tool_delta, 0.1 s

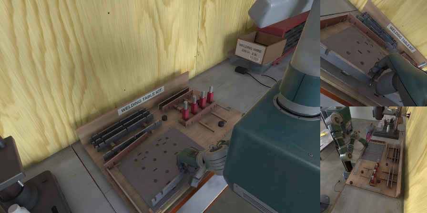R 55 672 444, -7 99 12, -68 -14 72, 0, tips 15 38 124, 24 53 125, 6 53 125, -10 43 56, -22 42 51. Base. Camera 749, -4 62 79, 100 6 0

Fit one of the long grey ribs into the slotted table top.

R500500498500500500499t502516494i498492496m499493496r500500500l501499501 B500500500
